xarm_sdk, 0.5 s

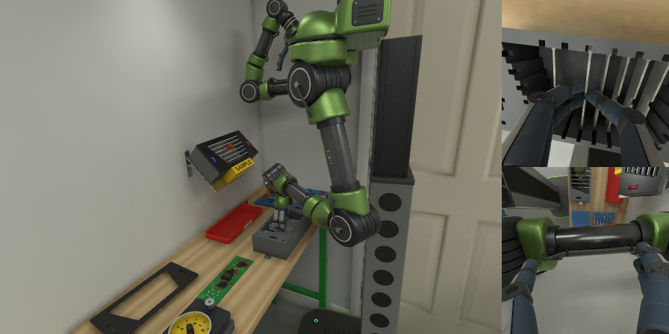R 253 -229 1514, 0 0 -100, 100 0 0, 126, tips 0 -75 146, 12 74 147, -12 74 147. L 250 56 903, 2 13 -99, -11 -99 -13, 0, tips 0 8 145, 12 -7 147, -12 -7 146. Base. Camera -54 969 1471, 40 -86 -31, -92 -40 -7
right.set_servo_cartesian([252.9, -228.8, 1513.5, -179.9, 0.0, 90.0])
right.set_gripper_position(850)
right.move_thumb(0.0, -74.9, 145.6)
right.move_index(11.5, 73.6, 146.7)
right.move_middle(-11.5, 73.6, 146.7)
left.set_servo_cartesian([249.8, 55.6, 902.6, -172.6, -0.5, -6.2])
left.set_gripper_position(0)
left.move_thumb(0.0, 8.2, 145.1)
left.move_index(11.5, -6.8, 147.0)
left.move_middle(-11.5, -7.3, 146.1)
base.move(0.0, 0.0, 0.0)

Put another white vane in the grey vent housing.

right.set_servo_cartesian([252.9, -228.8, 1513.5, -179.8, -0.1, 90.0])
left.set_servo_cartesian([249.8, 55.6, 902.8, -172.8, -0.5, -6.2])
left.set_gripper_position(42)
left.move_thumb(0.0, 12.9, 144.8)
left.move_index(11.5, -10.4, 147.1)
left.move_middle(-11.5, -11.1, 146.2)
